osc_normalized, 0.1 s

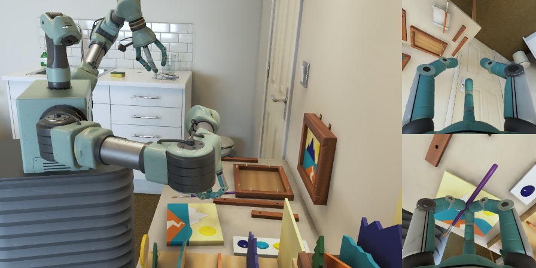R 436 -185 79, 15 5 -99, -20 -98 -8, 4, tips 0 -15 132, 7 4 131, -6 4 132. L 332 280 392, 40 8 -91, -70 67 -24, 47, tips 0 32 147, 27 -16 146, -27 -16 146. Base. Camera 166 -1123 593, 23 92 -31, 97 -23 4

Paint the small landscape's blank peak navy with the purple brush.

[0.101, -0.105, 0.022, -0.030, -0.052, -0.054, 1.00, 0.000, 0.000, 0.000, 0.000, 0.000, 0.000, 0.000, 0.000, 0.000, 0.000, 0.000, 0.000, 0.000, 0.000, 0.000, 0.34, 0.000, 0.000, 0.000, 0.000, 0.000, 0.000, 0.000, 0.000, 0.000, 0.000, 0.000, 0.000]
